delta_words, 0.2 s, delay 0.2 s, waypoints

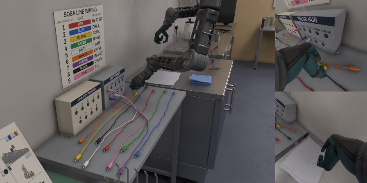R 177 407 1867, 20 98 -6, -95 21 22, 4, tips 17 33 106, 18 61 108, 6 43 74, -10 40 66. L -6 623 1543, -13 92 36, 84 -9 54, 11, tips 17 -28 106, 18 -64 108, 6 -44 74, -10 -40 66. Base. Camera 672, 0 39 92, 100 0 0

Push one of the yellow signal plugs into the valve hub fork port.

R left 1 up 1 tipaway 0 open 1t500500500i499500500m500500500r500500500 L left 8 near 19 tipnear 3 cw 29 tipleft 3 close 3t500499500i500504500m500500500r500500499 B500500500
